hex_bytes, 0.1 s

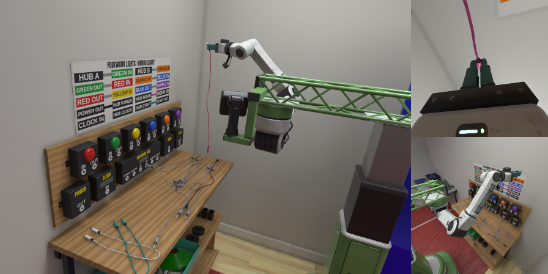R 30 27 1596, -75 0 67, -67 0 -75, 11. Base. Camera 753, 3 33 94, 100 -9 0

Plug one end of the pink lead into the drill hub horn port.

800800800800800800FFD800800800
